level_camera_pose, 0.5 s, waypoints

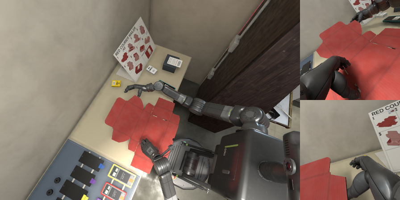R -122 931 421, -64 49 -58, -73 -16 67, 89, tips 15 -5 124, 21 99 125, 4 99 125, -12 100 122, -28 99 105. L 32 970 78, 10 98 18, 75 4 -66, 85, tips 15 4 124, 21 -96 125, 4 -97 125, -12 -97 122, -27 -96 107. Base. Camera 1873, 2 92 39, 100 -2 0
R470733355436549442427484567089t500500500i500500500m500500500r500500500l500500500 L508743269510598518575504434085t500500500i500500500m500500500r500500500l500500500 B500500500

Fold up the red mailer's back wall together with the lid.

R470731354437550440427488567093t501497500i500503500m500503500r500502500l500502499 L495748241511598518575504434085l500498499
